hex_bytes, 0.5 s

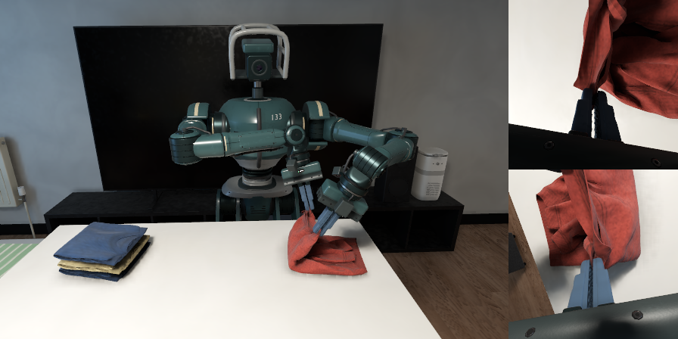R 156 403 823, 23 94 -27, -97 25 6, 3. L 161 405 694, -48 87 9, 87 49 -7, 5. Base. Camera 1373, 0 33 94, 100 1 0

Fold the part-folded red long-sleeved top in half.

7A769C9518AD7F3817FDF7FC9EB8119087D37FFEF4800800800
